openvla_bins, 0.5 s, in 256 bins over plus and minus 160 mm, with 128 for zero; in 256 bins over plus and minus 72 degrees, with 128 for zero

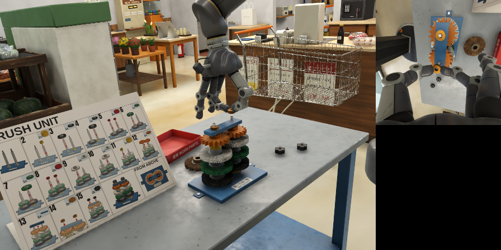R 119 -40 928, 21 96 20, -63 -3 77, 13, tips 0 -23 158, 30 100 174, 0 14 160, -30 108 170. Base. Camera 1306, -9 -93 -35

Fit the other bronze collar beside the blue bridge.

129 137 132 128 128 128 0 128 128 128 128 128 128 128 128 128 128 128 128 128 128 128
